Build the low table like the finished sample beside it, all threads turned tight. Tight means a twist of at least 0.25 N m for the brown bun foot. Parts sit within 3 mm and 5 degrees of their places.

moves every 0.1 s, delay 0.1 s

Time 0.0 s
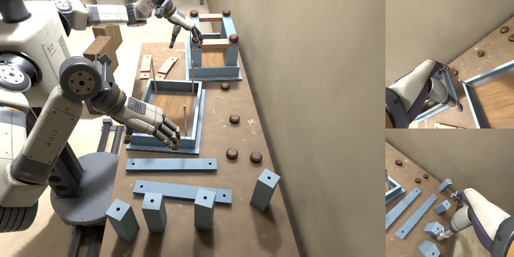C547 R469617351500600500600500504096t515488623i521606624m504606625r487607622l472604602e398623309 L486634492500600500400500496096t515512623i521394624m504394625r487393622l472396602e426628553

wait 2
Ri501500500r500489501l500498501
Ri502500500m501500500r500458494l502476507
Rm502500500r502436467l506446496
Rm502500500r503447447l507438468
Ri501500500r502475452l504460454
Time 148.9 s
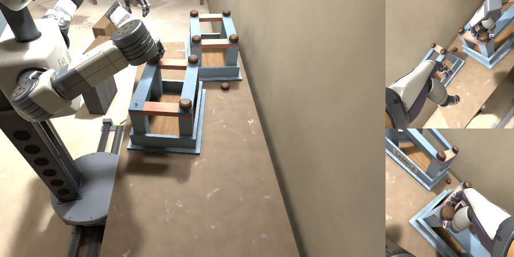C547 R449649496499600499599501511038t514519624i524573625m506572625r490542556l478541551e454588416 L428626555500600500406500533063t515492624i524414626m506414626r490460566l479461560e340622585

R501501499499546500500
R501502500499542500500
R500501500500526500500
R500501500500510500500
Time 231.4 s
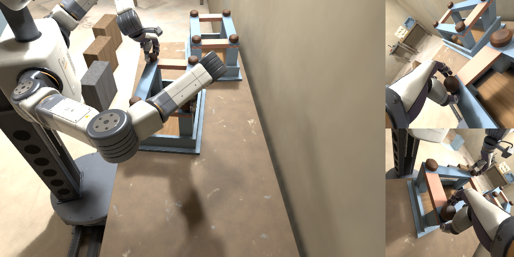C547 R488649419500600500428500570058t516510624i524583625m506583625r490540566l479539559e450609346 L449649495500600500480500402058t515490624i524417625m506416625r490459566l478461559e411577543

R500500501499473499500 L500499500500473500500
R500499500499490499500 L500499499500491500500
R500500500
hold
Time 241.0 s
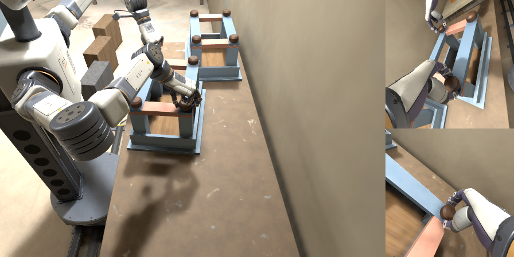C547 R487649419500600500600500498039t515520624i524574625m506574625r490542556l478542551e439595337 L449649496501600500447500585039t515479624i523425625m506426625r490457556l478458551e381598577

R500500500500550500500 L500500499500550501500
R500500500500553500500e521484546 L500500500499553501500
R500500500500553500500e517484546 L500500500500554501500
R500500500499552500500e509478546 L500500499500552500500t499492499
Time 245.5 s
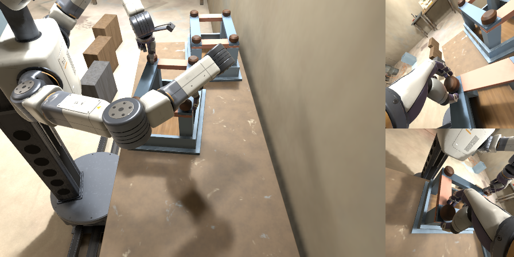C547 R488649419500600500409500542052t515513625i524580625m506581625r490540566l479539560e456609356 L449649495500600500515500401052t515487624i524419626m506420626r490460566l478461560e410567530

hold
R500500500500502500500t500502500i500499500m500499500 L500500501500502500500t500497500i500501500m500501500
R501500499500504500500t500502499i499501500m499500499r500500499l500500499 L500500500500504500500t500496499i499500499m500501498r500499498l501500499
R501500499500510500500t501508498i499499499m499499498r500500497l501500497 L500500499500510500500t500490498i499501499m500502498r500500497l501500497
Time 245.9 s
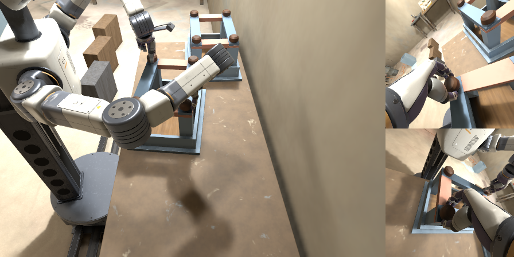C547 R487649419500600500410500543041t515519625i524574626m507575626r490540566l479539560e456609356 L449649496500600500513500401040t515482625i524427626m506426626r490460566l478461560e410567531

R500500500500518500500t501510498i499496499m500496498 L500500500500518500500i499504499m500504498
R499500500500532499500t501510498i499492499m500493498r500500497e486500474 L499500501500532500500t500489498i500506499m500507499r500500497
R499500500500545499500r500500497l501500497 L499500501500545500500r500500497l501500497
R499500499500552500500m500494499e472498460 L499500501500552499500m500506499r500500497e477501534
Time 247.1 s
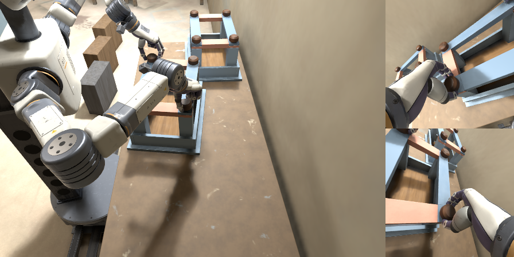C547 R487649419500600500557501582039t515521624i524575626m506574625r490541557l479540552e433606328 L449649496500600501400500503039t516480624i524426625m506426625r490460558l479460552e385580567

R500500500500542500500e507485511 L501500501499541500500
R500500500500540500500r500501499l500501499 L501500501499539500500
R500500500500540500500 L501500501499540500500t498489498r500499499l500499499e504535512
R501500501500541500500 L501500501499541500500
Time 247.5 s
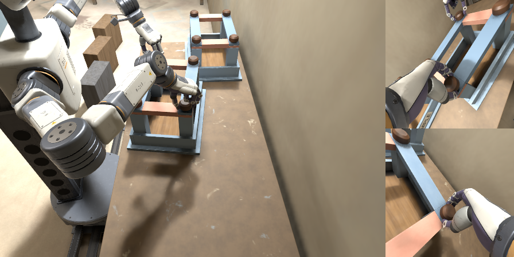C547 R487649419500600500594500534039t515521624i524575626m506575625r490542557l478541551e436600332 L449649496500600501420500561039t516480624i524426625m506426626r490459557l478459551e379591575

R501500501500543501500e521480533 L501500501499542500500
R501500500500547501500 L501500501500547500500
R501500500500551500500e523481545 L502500501500551501500
R501500501500552500500 L502500500500553501500
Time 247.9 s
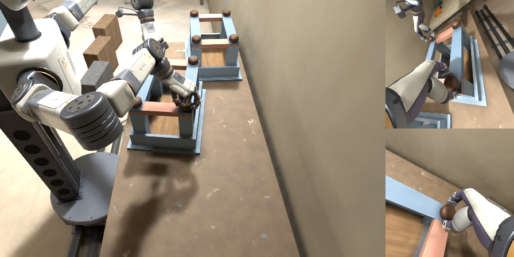C547 R487649419500600501596501471039t516520624i524574626m506574625r490542556l478542551e444593345 L449649496501600501472500596039t515479624i524426625m506425626r490458556l478458551e386602576

R501500501499553501500i500495499m500497500r499501500e515478548 L502500500499553501500e541509477
R501500500500552501500e507472548 L501500499500552501500
R501500500500554500500e504475545 L501500499500553501500
R501500500500553500500e503484539 L501500499500553501500
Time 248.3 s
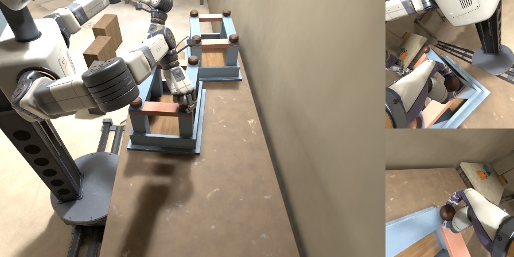C547 R487649419500600500549500413039t514520624i524574625m506574625r490543556l478542551e451583365 L449649496501600500547500588039t515479624i524426625m506425626r490458556l478458551e402606568

R501500500500549501500e501487533 L501500499500550501500
R501500499500531501500 L501500499501531501500
R501500499501513500500 L500500499501512501500
hold
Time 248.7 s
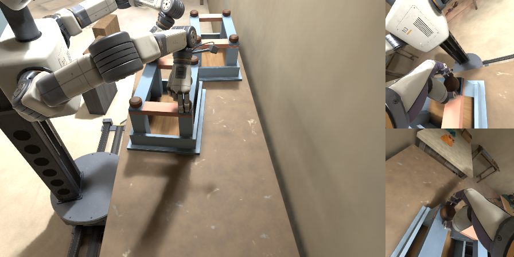C547 R487649420500600499486499401039t514520624i524574625m506574625r489543556l478542551e451578378 L450649496500600499591500542039t515479624i524426625m506425626r490458556l478458551e415607556

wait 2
Rt504512499
L500500499
L500500498
hold
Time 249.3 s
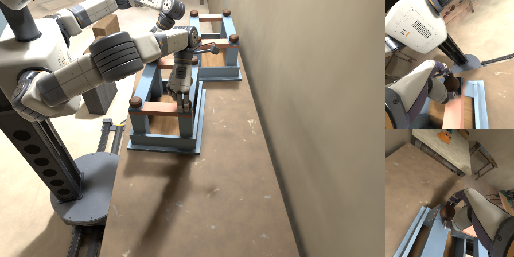C547 R487649420500600499484500401039t514520624i524574625m506574625r489543556l478542551e452578378 L449649496499600500592501540039t515480624i524426625m506425626r490458556l478458551e415607556

hold
R501500499501494500500t503509498i499496499m500497499 L500500499500494500500t499492499i499504500m500505499r500499500
R501500499501485500500t501503500i500499500m500499500 L500500499500486500500t500497500i500501500m500502500
R501500499501470500500t499499500i500501500m500501500e493494488 L500500499500470499500t500501500i500499500m500499500r500501500
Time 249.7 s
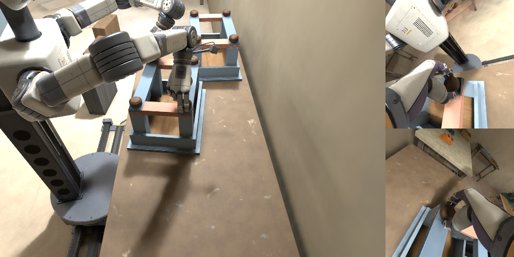C547 R487649420501600500490500401039t515520624i524574625m506574625r489543556l478542551e451578378 L449649496499600500589501546039t514480624i524426625m506425626r490458556l478458551e415607556

R501501499501455501500t499497500i500503500m500504500 L500500499500455500500t501503500i500496500m500497500r500501500e472498527
R499501500500448501500t499496500i500505500m500505500 L500500500500449500500t501505500i500495500m500495500
R499500500500447500500t499495500i500505500m500505500r500498503l500499504 L499499500500447500500t501506500i499494500m500495500r500501504l500502504e460494530
R499500500501447500500r501497504l500499503e484503457 L499499500500447500500i500497500l500501503
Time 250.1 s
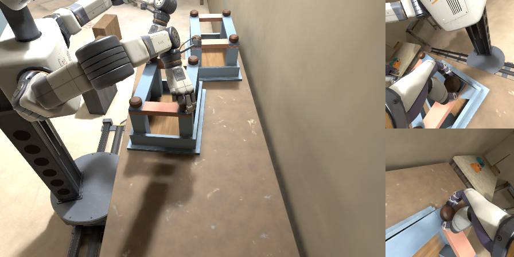C547 R488650419500600500553500415047t515516625i524578625m506578625r489543556l478542551e448576369 L449650496500600501543500590047t515484625i524422625m506422626r490459556l478458551e404607566

R499500500501448500500t500498500r500498506l501498506 L499499500499448499500t500502500r500501507l501502506
R499500500500449500500l501499503 L500500500499449499500
R500500500500451500500r500500503l500500503 L500500500500451500500r500500504l500500503e468483511
R500500499501454500500r500500502l500500502e483532455 L500500500500454500500i499500500l500500502e474474504
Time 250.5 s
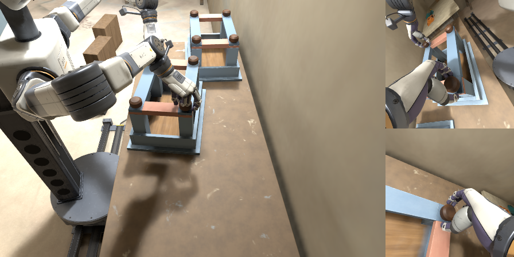C547 R487649419499600499597500475052t515513625i524580625m506580625r490540562l478540556e441580350 L449650496500600500468500595053t515487625i524419625m506419626r490460563l479461557e388603576

R500500498501458500500r500500502 L500499499500458499500r500500502l500500502
R500500499501461500500r500500502 L499499499499460500500l501501502
R501500500501461500500r500500502l501500501 L500500500499460500500e496475492
R501500500501461500500 L500501501500460500500r500500501e505479489
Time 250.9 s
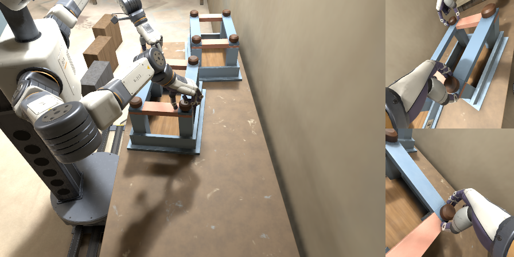C547 R487649419499600500593501537052t515513625i524580625m506580625r490540565l478540558e434592334 L449649495500600500419500559053t515487625i523419625m506419626r490460565l479461559e380593576

R501501499500461500500 L500500499500460500500e515487488
R501501499500459500500l500499501e500519493 L501500499500459500500
R501500500500459499500e506527496 L501500500500459500500
R501500499500457499500e513532502 L501500499500457500500
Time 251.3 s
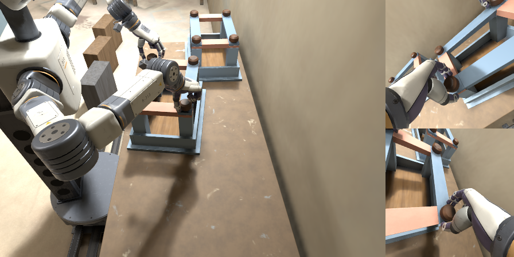C547 R487649419499600499557501582052t515513625i524580625m506580625r490540566l479539559e432600329 L449649496500600500400500504053t515487625i523419625m506419626r490460566l479461559e385585571

R500501499500454500500e519528510 L501500499500454500500
R500501499500450501500 L501500499500450501500
R501501500500448500500 L501500500500448501500
R501500501500447500500 L500501500500447501500e530486455
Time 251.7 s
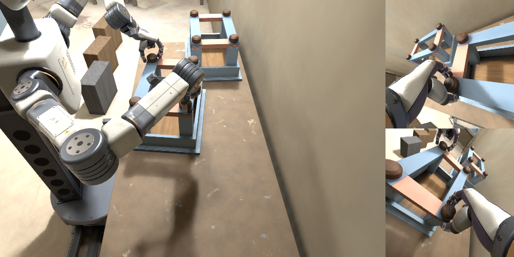C547 R488649419500600499491501600052t515513625i524580625m506580625r490540566l478539560e440611332 L449649495501600500421500438053t515487625i523419625m506419626r490460566l479461559e398575556

R500500501500447500500e529501537 L500501500500447501500
R500500501500446500500e528495542 L500500499500446501500
R501500501500447500500e524492542 L500500499500447501500e515490462
R501499501500461500500 L500500500500461500500e505485468
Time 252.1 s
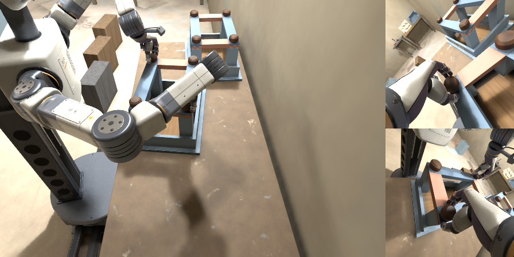C547 R488650419500600500423500564052t515513625i524580625m506580625r490540566l478539560e452611348 L449650495500600500488500401053t515487625i523419625m506419626r490460566l479461559e409571538

R500499500499481499500 L500499500500481499500
R499500499499495499500
hold
L501500500
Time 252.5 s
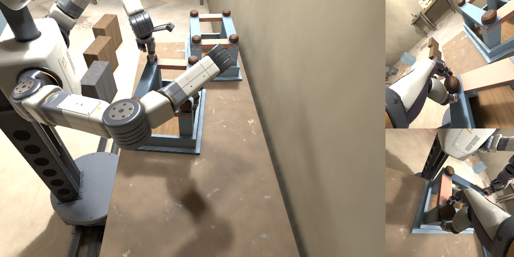C547 R488649419500600500409500541052t515513625i524580625m506580625r490540566l478539560e456610356 L449649495501600500515500401053t515487625i523419625m506419626r490460566l479461559e410567530

hold
Rt500507500i500493500m500493500 Lt500493500i500507500m500508500
Rt500512500i500488500m500488500 Lt500488500i500512500m500512500
R500500500500501500500t500512500 L500500500500501500500t500492500i500508500m500508500
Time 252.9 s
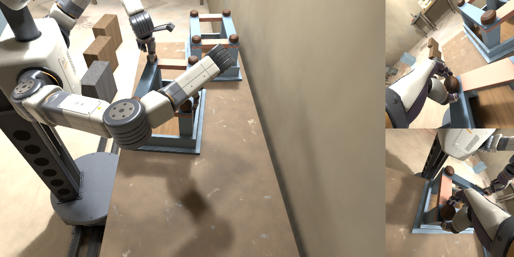C547 R488649419500600500409500542046t515516625i524577625m506577625r490540566l478539560e456610356 L449649495500600500514500401046t515484625i523423626m506423626r490460566l479461559e410567530

R501500500500503500500t501502499i499500500m500500499 L500500500500502501500t500498500i500499500m500501499r500500499
R502500499500505500500t501505498i499500499m500499498r500500498l501501498 L500500499500505501500t501494498i500500499m500501498r500500497l500500498
R501501499500511500500t501509498i498498499m500497498r500500497 L500501499500511500500t500491498i500502499m500503498
R500500500500519500500t501507499i499496499l501501497 L500500500500519499500t500492498r500500497l501500497
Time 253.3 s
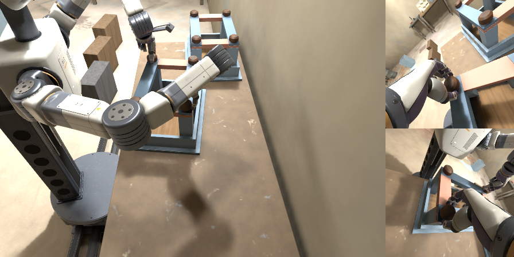C547 R488649419500600500412500547041t515520624i524576625m506576625r490540565l479539559e456610355 L449649495500600500508500400041t516480624i524424625m506424625r490460564l479461558e410567531

R500500500500533500500t500509499i499492499m500492498r500500497l501500497e485499473 L500500500500533500500t499490498i499507499m500508498r500500497l501499497e487496515
R500500500500546500500r500500497 L500500501500546500500
R500500499500552500500l500500498 L499499501500552500500r500500497l500500498
R500500500500553499500r500500497l500500498e470498462 L499500500500552500500m500506499r500500497l500500498e474507540
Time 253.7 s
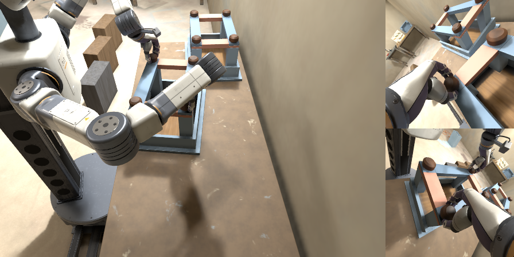C547 R487649419500600499448500585039t514521624i524574625m506575625r490540561l479539555e450610345 L449649495500600500456500410039t516480624i523426625m506426625r491460561l479460555e405566537

R501500500500553499500l500500498 L500500500500553500500l500500498
R501500499501552499500 L499499501500551500500t498489498r499499497l500499498e469519547
R501500499501549500500t501510498r500501498l500501498 L500500501499548500500
R500500499501546500500 L500500501499545499500e469526540
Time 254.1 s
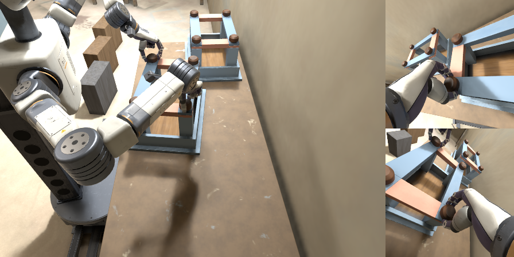C547 R487649419500600499521501598039t515520624i525574625m506575625r490540559l479540553e438609331 L449649495500600501406500465039t516480624i523426625m506426625r490460558l479460553e394572556

R501500500500545500500 L500500501499544499500r500499499l500499499
R500500500500544500500m500494499r500501499l500501499 L500500501500544500500
R500500500500543500500e502485506 L501500501500543500500
R501500500500541500500 L501500501499540500500t498490498r500499499l500499499
